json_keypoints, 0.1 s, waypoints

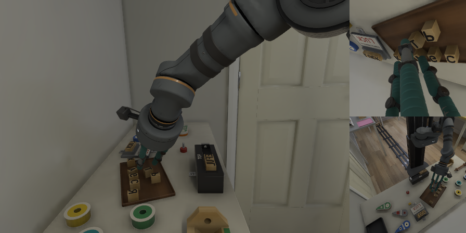R 677 -182 59, 44 -48 -76, -52 56 -65, 37. Base. Camera 459 311 320, 24 -94 -25, -97 -24 -4
{"arm": {"points": [624.4, -125.0, 150.5, 691.8, -198.2, 77.5, 662.2, -166.1, 40.5]}, "base": [0.0, 0.0, 0.000]}

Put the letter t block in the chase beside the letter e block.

{"arm": {"points": [625.6, -131.3, 140.6, 693.4, -203.9, 67.5, 663.5, -172.0, 30.5]}}
